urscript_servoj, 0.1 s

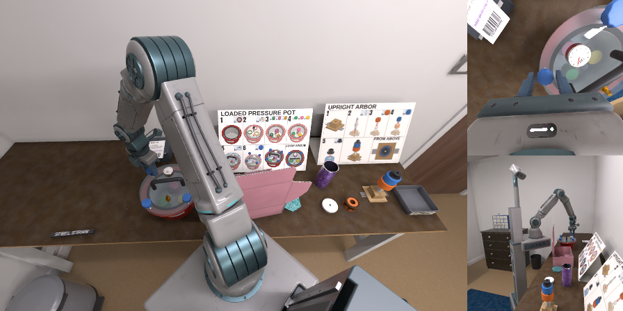R joints 20 37 21 110 -20 36 -88, 554 -26 156, 0 1 -100, -98 -20 -1, 43. Torso joints 592. Base. Head -47 50. Camera -7 94 821, 43 -47 -77, -73 -68 1
servoj([0.3462, 0.6514, 0.3642, 1.9181, -0.3540, 0.6203, -1.5327])
rq_move(155)
set_torso([0.592])
set_base([0.000, 0.000, 0.0000])
set_head([-0.8192, 0.8733])

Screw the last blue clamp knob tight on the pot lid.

servoj([0.4490, 0.6809, 0.4986, 1.9207, -0.4933, 0.6448, -1.9415])
set_base([0.000, 0.000, -0.0001])
